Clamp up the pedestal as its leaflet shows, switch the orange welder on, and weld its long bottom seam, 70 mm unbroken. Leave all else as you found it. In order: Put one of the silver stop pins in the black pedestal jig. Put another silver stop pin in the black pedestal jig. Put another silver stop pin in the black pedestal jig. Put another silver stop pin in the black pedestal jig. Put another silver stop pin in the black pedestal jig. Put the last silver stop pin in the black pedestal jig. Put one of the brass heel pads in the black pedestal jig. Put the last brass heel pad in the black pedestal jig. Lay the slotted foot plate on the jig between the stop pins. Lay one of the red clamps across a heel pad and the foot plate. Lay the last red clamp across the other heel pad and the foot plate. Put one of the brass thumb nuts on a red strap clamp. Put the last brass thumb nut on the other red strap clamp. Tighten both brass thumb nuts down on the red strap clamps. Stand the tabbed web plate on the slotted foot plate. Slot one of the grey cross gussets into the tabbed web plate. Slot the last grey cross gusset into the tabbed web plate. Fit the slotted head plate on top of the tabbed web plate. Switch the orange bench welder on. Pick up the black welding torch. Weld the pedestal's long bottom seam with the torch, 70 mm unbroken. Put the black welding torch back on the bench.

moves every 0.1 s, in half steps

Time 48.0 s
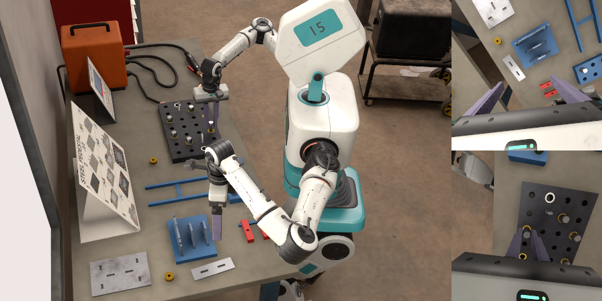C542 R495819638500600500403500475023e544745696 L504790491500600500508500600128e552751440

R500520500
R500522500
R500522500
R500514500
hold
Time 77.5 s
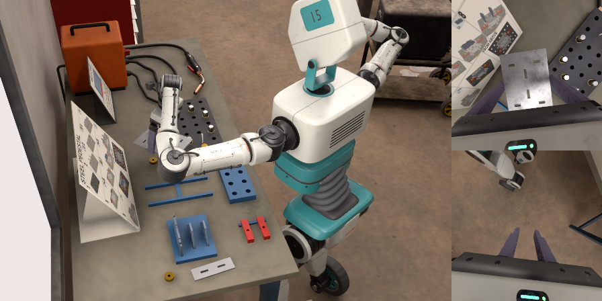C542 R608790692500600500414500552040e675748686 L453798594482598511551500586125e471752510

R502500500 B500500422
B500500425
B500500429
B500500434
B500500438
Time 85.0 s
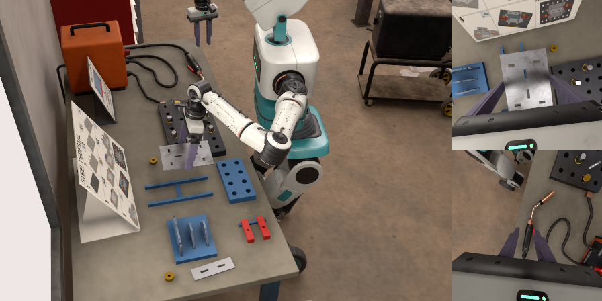C542 R485790746500600500408500461040e533747798 L474799575479598497484500599125e545752530

L497506605500560500500
L498508601500558500500
L498508601500558500500e447494522
L498506601500558500500e445494524
L500506601500558500500e440496531
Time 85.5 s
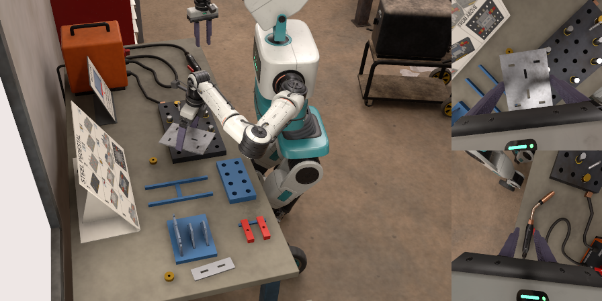C542 R485790746500600500408500461040e533748798 L473803603481598508540501592125e531752536

L500506603502558500500e438498535
L500506601502558500500e437498541
L500506599500558500500e436502545
L500508599500558500500e435502554
L499506595500560502500e441502555
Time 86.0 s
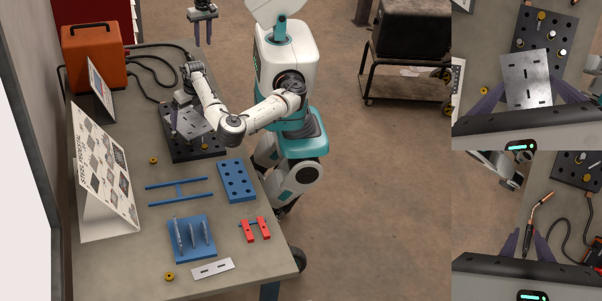C542 R485790746500600500408500461040e533747798 L474807631489598517584500555125e512752549

L500508587500560502500e447504556
L500510573502548500500e457508551
L502514558502532500500e467510541
L501528536500516502500e481512525
L500538516e491516511
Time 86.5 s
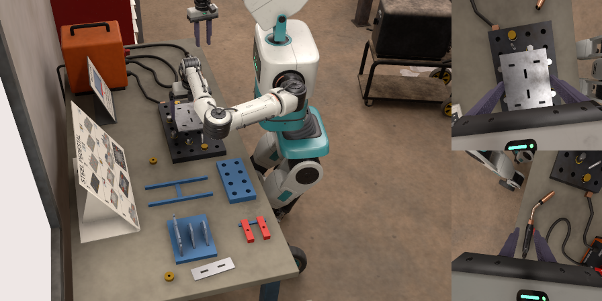C542 R485790746500600500408500461040e533748798 L474814647495598520597500524125e502755562

L501524504e498512502
Le500502500
hold
hold
L500504498
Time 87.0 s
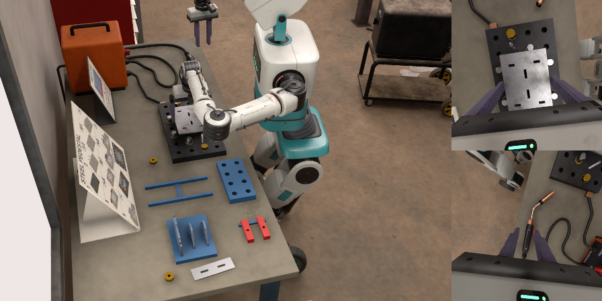C542 R485790746500600500408500461040e533747798 L474816647495598520597500525125e501757563

L500514498502498500500
L500516500
L500514500
L502518500
L502518500
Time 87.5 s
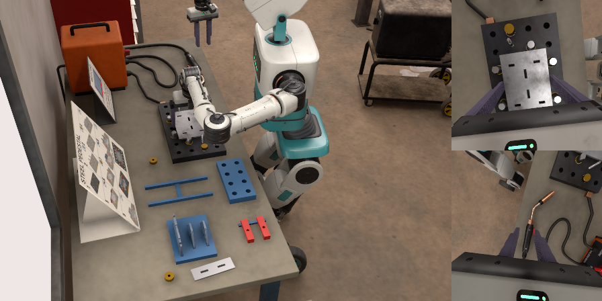C542 R485790746500600500408500461040e533747798 L474823647495598521597500525125e502760562

L500510500
hold
hold
L500500500500500500515
hold
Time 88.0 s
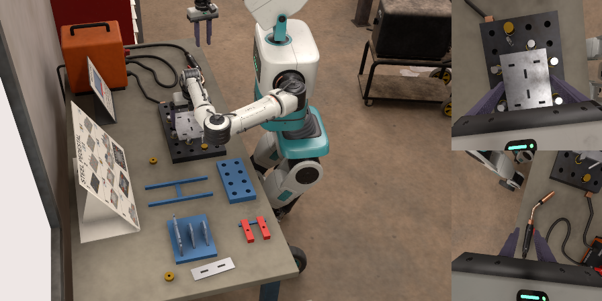C542 R485790746500600500408500461040e533747798 L474824647495598520597500526125e502761562

hold
hold
L502502498
hold
L503484493
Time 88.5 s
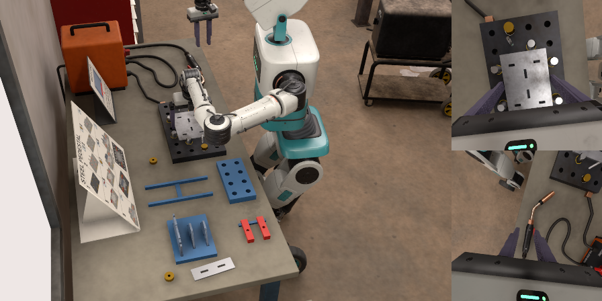C542 R485790746500600500408500461040e533747798 L474824647495598521597500525128e502761562

L506452487
Re500500500 L513442464e520466473
L525460432496500499500
L534480410495500497500
L535488402495500497500
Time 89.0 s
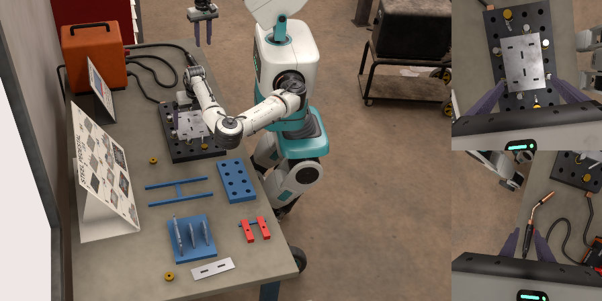C542 R485790746500600500408500461040e533748798 L479813630495598519597500526128e510756551

L535492402496500499500
L537494402496500499500
L536494400495500497500
L538496400493500497500
L539496404493500497500
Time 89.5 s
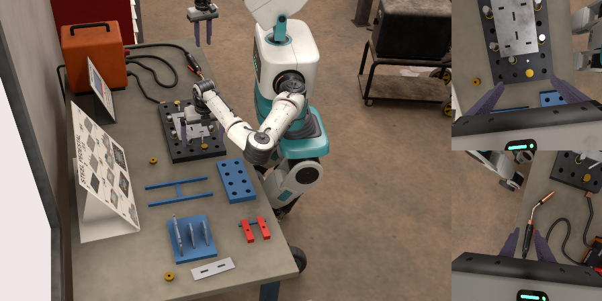C542 R485790746500600500408500461040e533748798 L489812603496599515597500526128e534756535

L541494403
L543494403496500499500
L545494405494500499500
L547494406493500497500
L550494408493500497500
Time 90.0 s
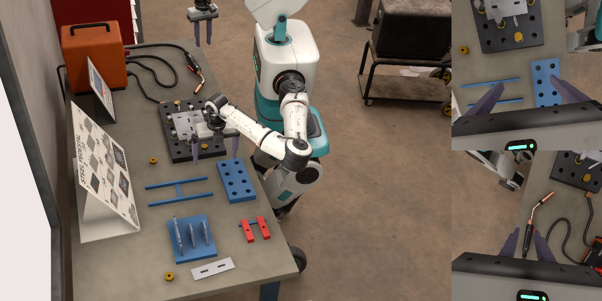C542 R485790746500600500408500461040e533747798 L501810576497599511597500525128e561757527

L552492408
L554492410496500499500e590502506
L556494411493500497500e582506511
L556494413493500497500e577508515
L560494413494500499500e574508522
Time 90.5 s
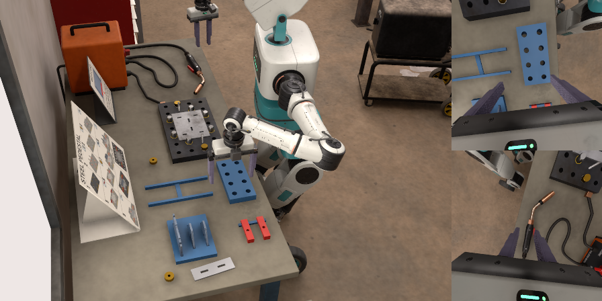C542 R485790746500600500408500461040e533748798 L516808551499600507597500525128e586757530

L563494414494500499500e568508527
L561494415e564498525
L561494417495500497500e559474530
L563494416493500497500e553470529
L563494414494500499500e547468530
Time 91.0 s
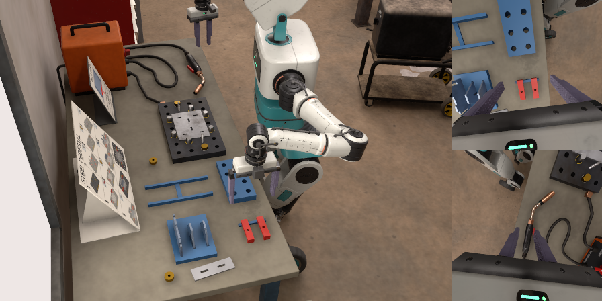C542 R485790746500600500408500461040e533747798 L533806528500600503597500525128e604754537

L556500423494500499500e536472525
L546512439e525482519
L529516462
L512508482
hold
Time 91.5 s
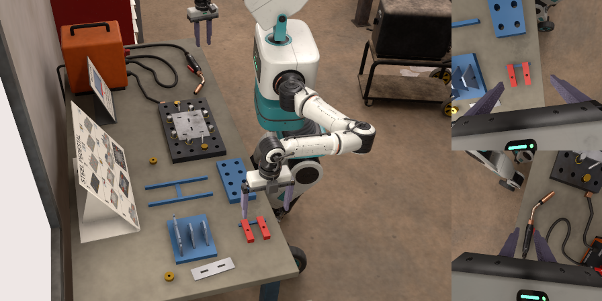C542 R485790746500600500408500461040e533747798 L541808516500600501597500525128e611751541

hold
hold
hold
L500508500500500500460
L500518500500500500460
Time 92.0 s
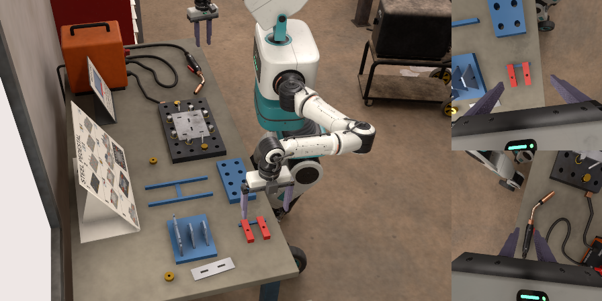C542 R485790746500600500408500461040e533747798 L541810516500600501597500525128e611751541

L502520500498500500460
L502520500498500500460
L500520502500500500460
L500520500500500500460
L500520500
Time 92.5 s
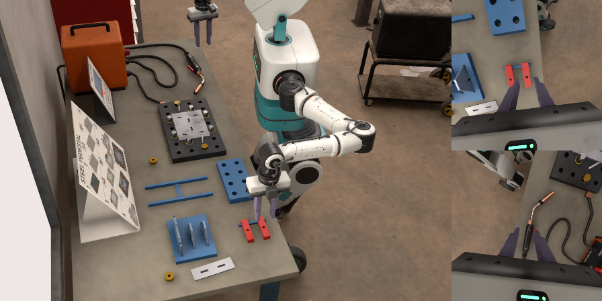C542 R485790746500600500408500461040e533747798 L541815516500600500597500525040e611751542

L502520500
L500520500
L500518500
L500520500
L502520500
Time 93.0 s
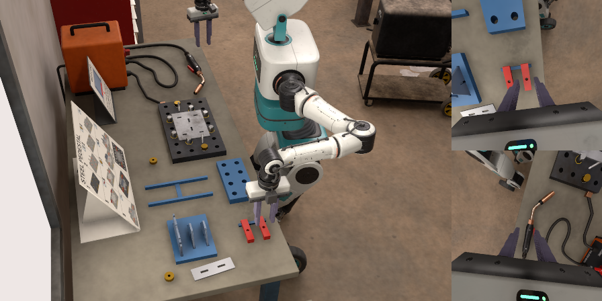C542 R485790746500600500408500461040e533747798 L541821516500600500597500525040e612751542

L500524500
L500528500
L500534500e498506498
L500536500e495510497
L500522498
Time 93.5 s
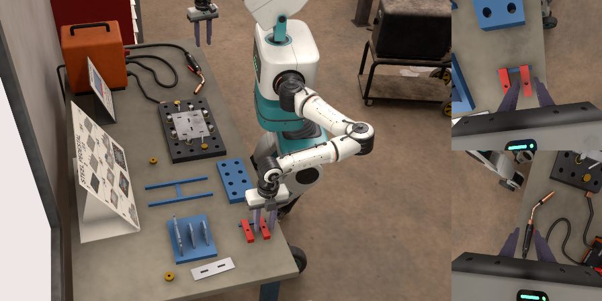C542 R485789746500600500408500461040e533748798 L541829516500600500597500525040e611752542

hold
hold
hold
L500500500500500500470
hold
